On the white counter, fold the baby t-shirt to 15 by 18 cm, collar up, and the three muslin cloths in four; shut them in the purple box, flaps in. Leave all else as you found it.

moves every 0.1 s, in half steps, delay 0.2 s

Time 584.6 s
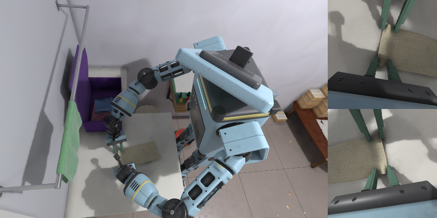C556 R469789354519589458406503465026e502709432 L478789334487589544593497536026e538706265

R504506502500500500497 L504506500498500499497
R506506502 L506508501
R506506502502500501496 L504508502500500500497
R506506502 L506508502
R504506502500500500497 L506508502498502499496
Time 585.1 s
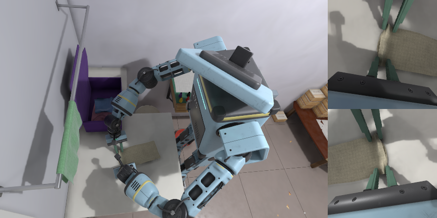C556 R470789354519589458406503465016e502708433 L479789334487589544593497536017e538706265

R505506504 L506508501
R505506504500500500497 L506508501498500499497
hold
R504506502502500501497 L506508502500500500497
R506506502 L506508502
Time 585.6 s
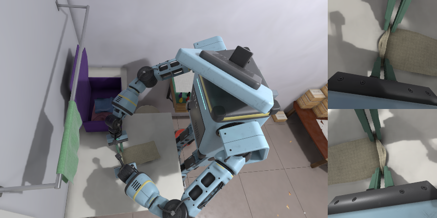C556 R471789355518589458406503465011e502708435 L479789334487589543593497535011e538706264

R505506504501500498497 L508508501500500500497
R505506504 L508508501
R505506504 L506508501499500497500
R506506502 L506508501
R506506502 L506508501
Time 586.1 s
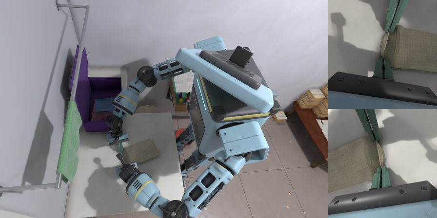C556 R472789355518589458406503465003e502708436 L480789335486589544593498535003e539706264

R505506504502500501490 L506508501498500499490
R503506503
hold
hold
R501504503 L505506498
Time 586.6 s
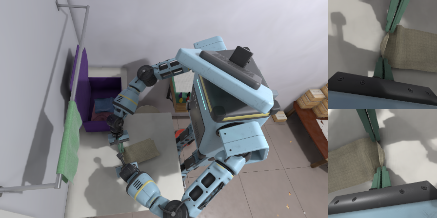C556 R473789355518589458406502465003e502708437 L481789335486589544593497536003e539706264

R503502503 L507504499
R505498504 L506500501
R507492505 L508494501
R507486503 L510486502499500502500
R510482502499498502500 L512480503
R514480504 L511478505
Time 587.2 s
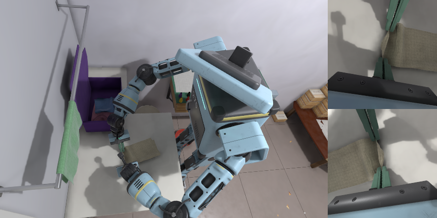C556 R474787356518589459406503465003e501707439 L482788335486589543593498535003e539705263

R515478506499500502500 L513476506499500502500
R515474506 L515474506
R515474506497500501500 L515474506499500502500
R512484503 L509484504e501486494
R504496502500500500500
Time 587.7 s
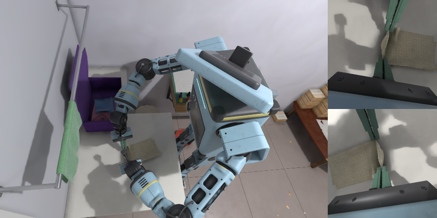C556 R478780357516589458406500465003e499702445 L486781337484589542594500535003e541702259

hold
hold
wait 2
R502502501
R500504500
hold
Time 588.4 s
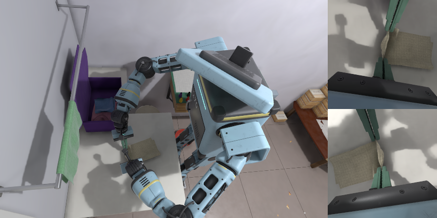C556 R478780357516589458406500465003e499702446 L486780337484589542594500535003e541701259

hold
hold
R514486504501500498500 L511486505
R523470508 L523470508501500498500
R528462512501500498500e490468524 L528462510
R528464512502500496500 L528464512502500496500
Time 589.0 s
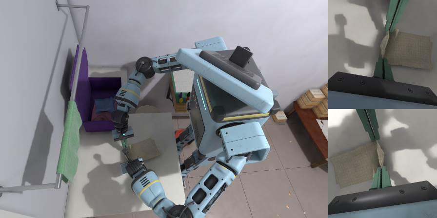C556 R480778358517589458406501465003e498700448 L488778337484589542594499535003e542699258

R528462510502500494500 L528462512502500496500
R528462510 L528460512502500496500
R530460511500500496500 L530460511502500494500
R530460511501500494500 L530460511
R530458511502500494500 L529460513502500496500
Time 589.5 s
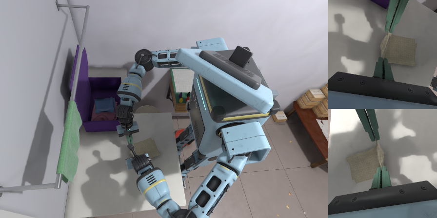C556 R487768361519589459406503465003e496692454 L496768340487589544593496536003e544695255

R532458512502500494500 L529458513502500494500
R533456510502500494500 L532456512502500494500
R534454512502500494500 L534454512502500494500e501478492
R534454512501498494500 L533456514502500494500e499476493
R534456512501500492500 L533456514501500492500e500480496
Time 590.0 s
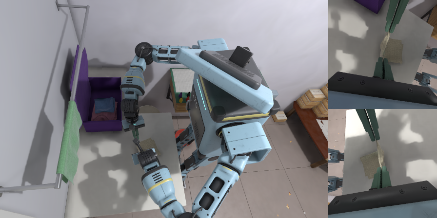C556 R496756364523589460407508465003e496685459 L504756343491589545593492535003e545691252

R530458511503500493500 L531458513501500492500
R531460509502500494500 L531460513502500494500
R530464511502500494500 L530464511502500494500
R530464511503500493500 L528464510502500494500
R528466510501500492500 L528466512503500493500
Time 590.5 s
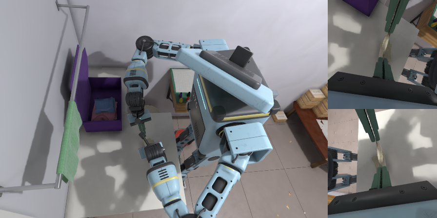C556 R504745367527588462407514465003e496679464 L513745347496588547593486535003e546687251

R528468510501500492500 L528468512503500493500
R528470510503498493500 L526470511503500493500
R527470509503498493500e500478504 L527470509503500493500
R525470508503500493500 L527472509503500493500
R525474508503500493500 L524474510503500493500
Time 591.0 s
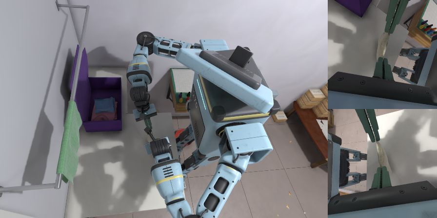C556 R512736370533587464408520465003e496675466 L520736350501587549591479535003e546684250

R515486505 L515484506
hold
hold
hold
hold
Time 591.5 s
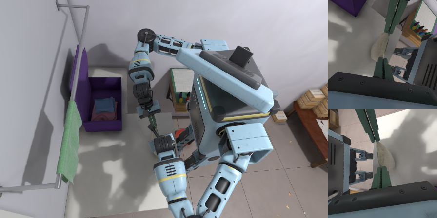C556 R516732372536587466409524466003e497673467 L524732351504586550591475534003e546683250

hold
hold
hold
hold
hold
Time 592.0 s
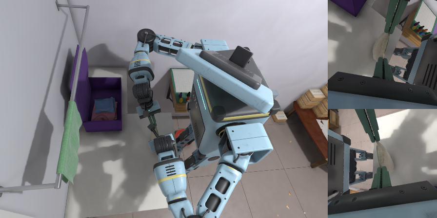C556 R516732371536587466409524466003e497673467 L524732351504586550591475534003e546683250

hold
hold
hold
hold
hold
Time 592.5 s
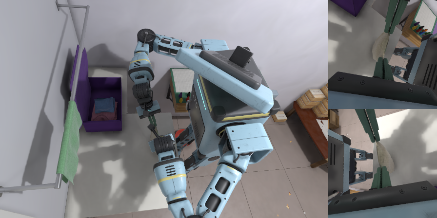C556 R516732371536587466409524466003e497673467 L524732351504586550591475534003e546683250

hold
R498508499 L498508499
R497516501499500502500 L497518501499500502500
R496520500 L496522500498500504500
R494520498498500504500 L493520497498500504500
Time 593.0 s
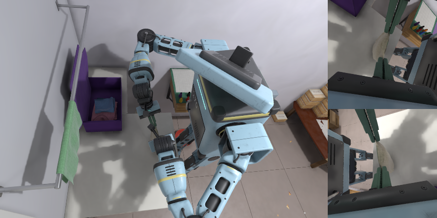C556 R516733371536587466409524466003e497674467 L524733351504586550591476534003e546684250

R491520496498500504500 L491520496498500504500
R491520496498500504500 L491520496e500502500
R489520495498500504500 L489520495498500504500
R486520496498500504500 L485520494498500504500
R483520495498500504500 L483520493498500504500
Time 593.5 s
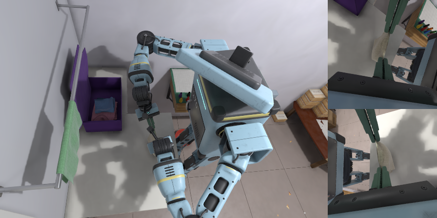C556 R514738371533587464409521465003e497677466 L522738350502587549591479535003e546685250

R479520493498500504500 L482520492498500506500
R478520490498502506500 L478520490498500506500
R478520490498500506500 L475520492498500504500
R475520492498500506500 L477520492498500504500
R475522492498500504500 L478522490498500506500
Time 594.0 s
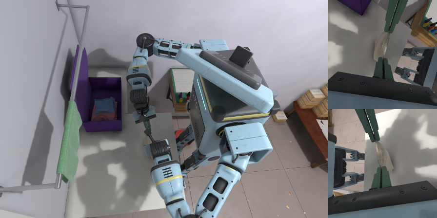C556 R509744369530588463408517465003e496680464 L517744348498588547592483535003e546687251

R477522492500500504500 L478522490498500506500
R479522493499500506500 L478522490498500506500
R477522492498500506500 L478522490
R477524492498500506500 L477522492499500506500
R477522492 L477522492
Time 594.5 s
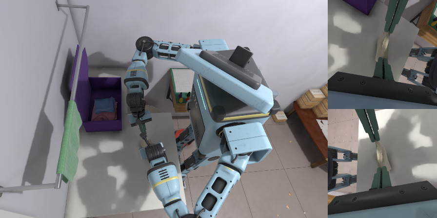C556 R503749366526589462407512465003e496683462 L511750346494589546593488535003e546689251

R477522492498500504500 L478522490498500506500
R478522490498500506500 L476524490
R478522490 L477522492498498504500
R477522492498502504500 L478522490498498504500e494502504
R475522492 L476522490498500504500
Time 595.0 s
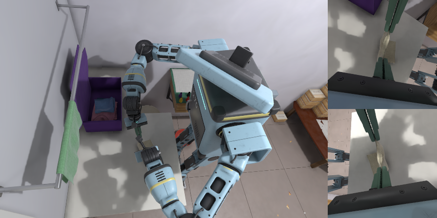C556 R496755364522589460407508464003e496687459 L504756344491589545593492535003e545692252

R475522492498500504500 L474522489
R473522491 L473520491499500502500
R475522492 L475522492499500502500
R477522492501500503500 L477522492498500504500
R479520493 L480520491
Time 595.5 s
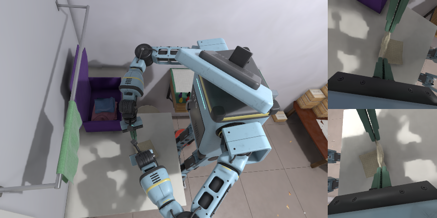C556 R490761362520589459407505465003e496691456 L498761341489589544593494535003e544693254

R482520492498500504500 L482518490
R483518493 L483518493499500502500
R485516495498500504500 L485516495498500504500
R486516496 L486516496498500504500
R489516495498500504500 L489516495498500504500
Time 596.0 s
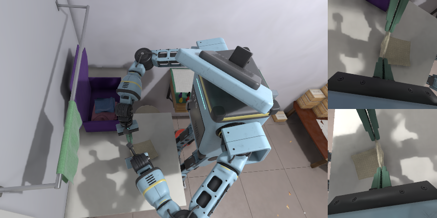C556 R485767360519589458406503465003e496694452 L493767339487589543594497535003e543695255

R491514496 L492516494
R490512498498500504500 L491514496498500504500
R494508498e499496493 L494508498
R498504499e498494495
hold
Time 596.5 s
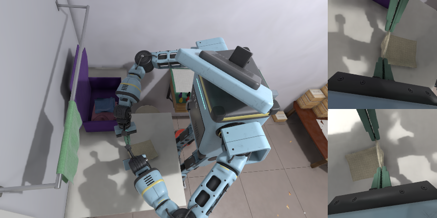C556 R482770359516589457406500465003e497695451 L490771338484589542594500535003e542697256

hold
hold
R507496505499500502500 L508498506499500502500
R516496509498500504500 L519496511498500504500
R519496511500500504500 L525496513498500506500
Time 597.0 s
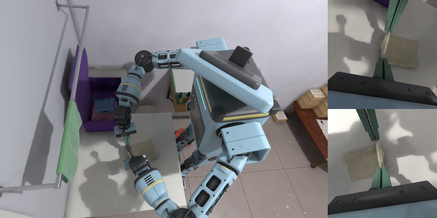C556 R482771359516589457406500465003e497695451 L490771338484589542594500535003e543697256

R519496511498500504500 L523496512
R518496510498500504500 L521498511500500504500
R518498510498500504500 L521498511500500504500
R518500508498500504500 L521498511498500504500e503500499
R518500508498500504500 L519500511498500504500
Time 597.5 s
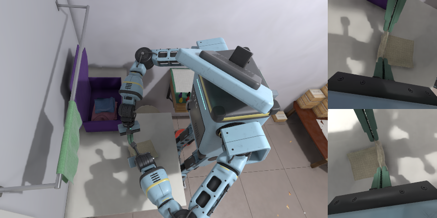C556 R487770361512589456406496465003e497693456 L496770341481589541594504535003e545698255

R518502510498500504500 L518502510498500506500
R518504510498500504500 L518506510
R516508509498498504500 L516508509498500504500
R517510507 L516510509
R517514507499500502500 L517512507498500504500
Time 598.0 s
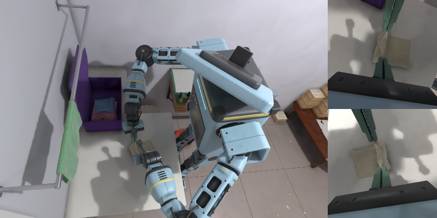C556 R491770364509589455407492465003e497692460 L501770344478589540593508535003e545700255

R517514507498500504500 L517514507
R516514509498500504500 L515514506498500504500
R517514507498500504500 L514514508498500504500
R515514506498500504500 L515516506498500504500
R515514506 L515514506498500504500
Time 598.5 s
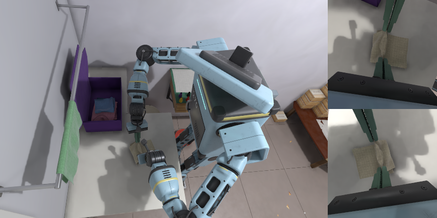C556 R496774366507589454407489465003e498694462 L505774346475589539593511535003e547703256

R515514506498500504500 L515514506498500504500
R515514506 L515512506498500504500
R515514506498500504500 L515514506498500504500
R515514506 L513514506e503510503
R515514506498500504500 L514514504498500504500e501508503
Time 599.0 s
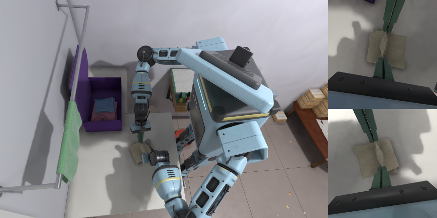C556 R499777368504588453407485465003e500698464 L509777348472588538593515535003e548707257

R513512506e503506503 L513512506
R513512506498500504500 L513512506498500504500
R509510504 L511512505500500504500
R511514505500500504500 L513514506498500504500
R511512505 L511512505498500504500
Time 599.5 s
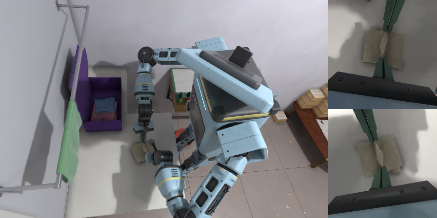C556 R503781369501587452408482465003e501700466 L513781349469588537592518535003e549710258

R511512505498500504500 L511510505498500504500
R511512505 L512512503498500504500
R511510505498500504500 L511512505498500504500
R509510504498500504500 L509510504
R506506502 L506506502499500502500
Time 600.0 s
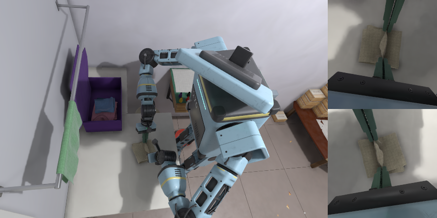C556 R506784370499587451408479466003e503704467 L516784350467587536592521534003e551714259

hold
hold
hold
R504504502 L506502502
R509506504501500498500 L509506504501500498500
R509504504 L509506504
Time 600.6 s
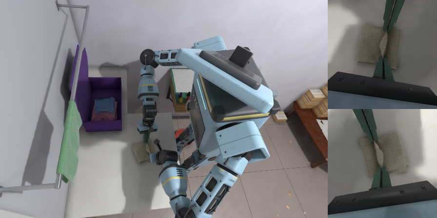C556 R507785371497587450409478466003e504705468 L517785351466587535591522534003e552715259

R506502502501500498510 L506504502501500498510
hold
R502500501
hold
R500500500
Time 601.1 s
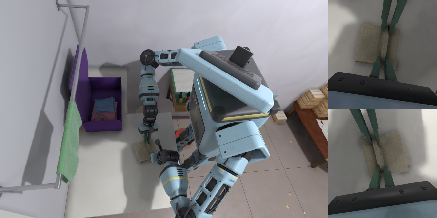C556 R509786372499587451408479466013e504706468 L519786352467587536592521534013e552716260

hold
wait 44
R500500500500500500512 L502500501500500500512
hold
L500500500
hold
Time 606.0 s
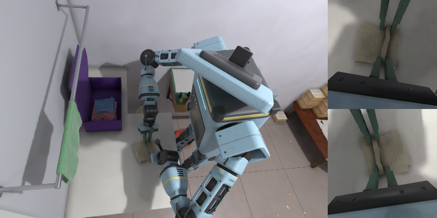C556 R509786372499587451408479466025e504706468 L519786352467587536592521534025e552716260

hold
R502500501502500496500 L503500499501500498500
R506502502501500494500 L506502501501500494500
R510504502500500489500 L511504505499498491500
R515504506501500487500 L515504506500498489500
R515502506501498487500e491486496 L517504507501500487500
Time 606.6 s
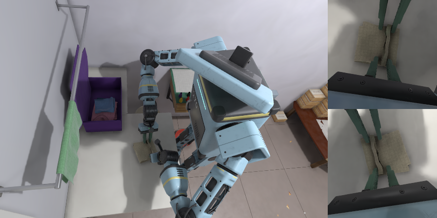C556 R509786372501587451408482466025e504705468 L519787352469588536592518534025e551716260

R515502506501500487500 L517502507500500489500
R515502505500500489500 L517502505502500490500
R519500506501500492500 L517500505501500492500
R521500507501500494500 L519502506501500494500
R521500507501500494500 L521502507501500494500
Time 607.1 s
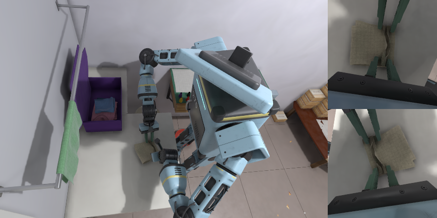C556 R514787373511587452407493465025e503703468 L524787353478590537593508535025e550716261

R521502507501500494500 L521502507501500494500e497500501
R521500507502500494500 L519500506502500494500e497500501
R519500506502500494500 L519500506502500496500e499500502
R515500506 L517500505500500496500e501502503
R511500505499500497500 L513500506501500494500
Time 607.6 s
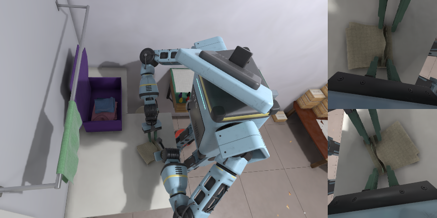C556 R519787375516587453406498465025e504704469 L529788355483591538594503535025e550717261

R509500504 L508500501501500494500
R505494504 L504494500502500494500
R500486504502500501503 L502488496502500494500
R498476504 L501478494501500494500
R497466501 L500470489499500493503
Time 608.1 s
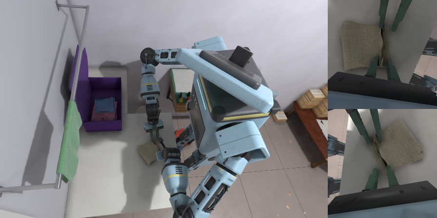C556 R522786377517587453406500465025e504704471 L532787356487591539594498535025e550716261

R499462502503500499500 L501466487
R499462502504498500503 L502462486500500496500
R500468500504498502500e490474498 L502462486500500496500
R498476499504500502500e491480496 L501468483498500495500
R498482499504500502500e493486495 L497472481497500497500
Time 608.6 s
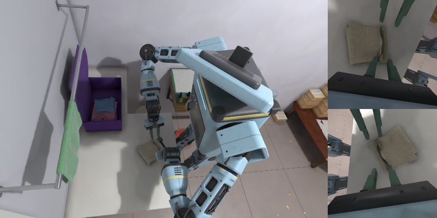C556 R521777377517588455407500464031e502698472 L532778353492592538593494535028e550709257

R497488497506500502504e492492492 L491476476496502498503
R496490494505500504500e493492486 L484476471496504500500
R497494492507500505500 L476478464493504501504
R495494491508500506500 L467480460493504501500
R498496490510500507504 L463482456494504499500
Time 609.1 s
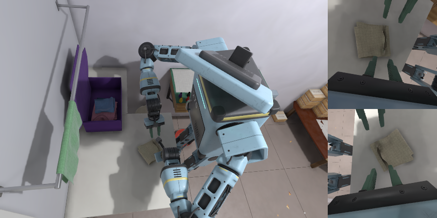C556 R521773377515590459406499465035e500695469 L530771346494593535594493534033e550702253

R496496489510500507500 L457480453493506501500
R498496490508500506500 L455480452491506501500e499462487
R497498492508502506500 L453480452491506501500
R497500492508502506500 L453480452492506503504
R498502490510500507500 L456480455492506503500
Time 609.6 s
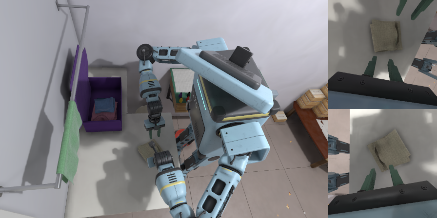C556 R520772374509594467407497465039e498694462 L519766334495596529595496530033e551693249

R498502488510500507500 L459478458493506501500
R498502490511500505500 L458474460492506503500
R498502490509500504500 L461474464491506505500
R500502489508500506500 L462474466491504505500
R500502489510502507500 L460472465491504507500
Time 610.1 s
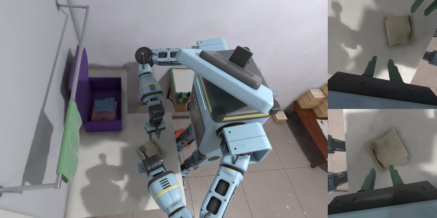C556 R519773371504597476407495465039e496693454 L508759323493597522597501524033e552687247

R498504488511502505500 L460470465491506507500
R498504488511500505500 L459470465492506509500
R500506489511500505500 L459470465491504511500
R500506489511500505500 L460468465491504511500e500478496
R501506487511500505500 L460468467490506513500e499478497
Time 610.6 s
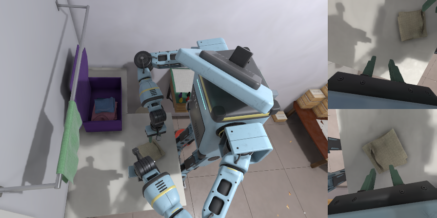C556 R519773368499599485407494465039e496693444 L497752313487598515598510519037e552683246

R499508487511500505500 L457468468490506513500
R499508487511502505500 L457466468490506513500
R500510489511502505500 L461468470490504513500
R501506494507500503500 L476480481494502508500
L492492494
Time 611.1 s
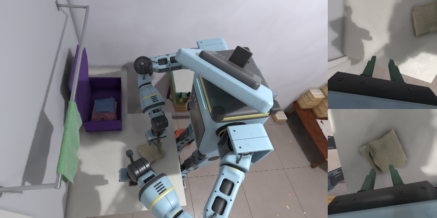C556 R519776365495600496406494465039e496693434 L486743304476597507597523512037e552678246

R500500500
hold
hold
hold
R506502485501492498496
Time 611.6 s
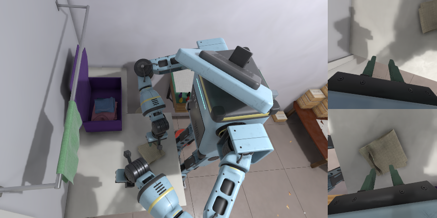C556 R519776364494600498407493465039e497693433 L484741303474596505596525511037e552678246

R510504472502484494490
R514506467503482493500
R512508468505482493494
R511510470505484493500
R512508472502484494494
R510510476502486494500
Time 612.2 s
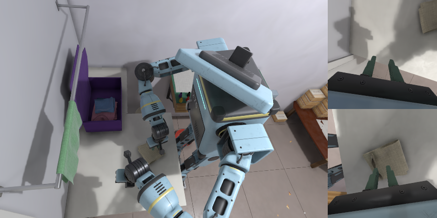C556 R522778357499600500412500452023e499695424 L484741303474596505596525511037e552678246

R510510478502488496494
R508512482502490496500
R506512485502492496497
R504512491501494498500
R503512493
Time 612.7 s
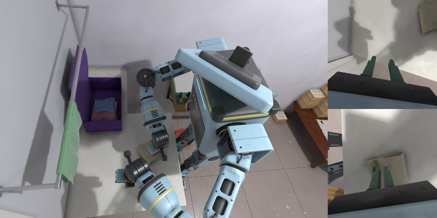C556 R524780351504600503419504442005e501697418 L484741303474596505596525511037e552678246

R502514494
R501518498500500500500
R500522500
R501522498
R501522498
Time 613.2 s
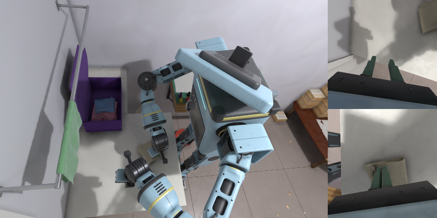C556 R525785350504600503420505441005e503700416 L484741303474596505596525511037e552678246

R500520500
R500516500
R500510500500500500506
R504504502
R506502502500500500507
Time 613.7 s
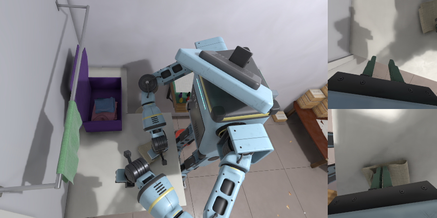C556 R525790350504600503420505441005e504703416 L484741303474596505596525511037e552678246

R507502505
R507502505500500500506
R507502505
R507502505500500500507
R507502505
